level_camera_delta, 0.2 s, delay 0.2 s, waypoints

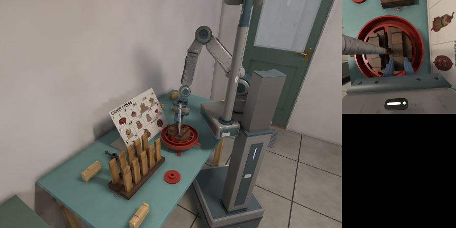R 52 776 1131, -19 93 -31, -84 0 54, 26. Base. Camera 894, 1 53 85, 100 -1 0

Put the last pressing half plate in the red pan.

R502503499500500500474 B500500500
